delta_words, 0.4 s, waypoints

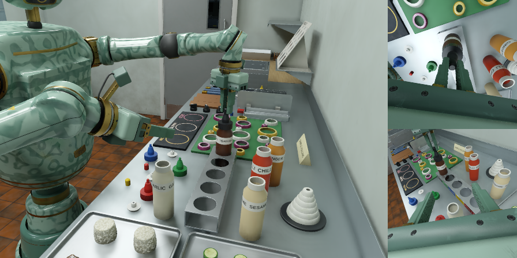R -76 243 572, 64 41 65, 71 0 -70, 72. L 111 299 865, -1 100 0, 71 0 -71, 14. Base. Camera 1387, 1 39 92, 100 -2 0

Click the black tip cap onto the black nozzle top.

R up 1 L up 8 tipaway 0 close 8 B500500500
